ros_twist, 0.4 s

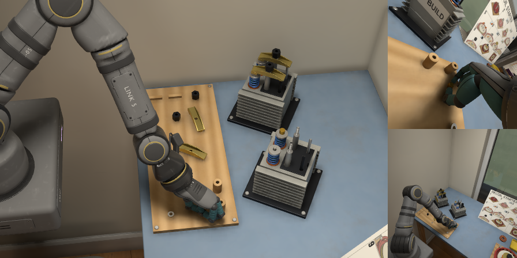R 455 -63 -2, 0 0 -100, 82 -57 0, 7, tips 15 25 91, 15 53 91, 6 36 62. Base. Camera 355 -720 1071, 8 64 -77, 99 -12 0

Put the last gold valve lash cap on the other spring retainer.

twist: {linear: {x: 0.000, y: 0.000, z: 0.000}, angular: {x: 0.00, y: 0.00, z: 0.00}}
gripper: {position: 0.001}
thumb: {thumb_x: 0.000, thumb_y: 0.000, thumb_z: 0.000}
index: {index_x: 0.003, index_y: -0.008, index_z: 0.000}
middle: {middle_x: 0.000, middle_y: 0.000, middle_z: 0.000}
cmd_vel: {linear: {x: 0.000, y: 0.000}, angular: {z: 0.000}}
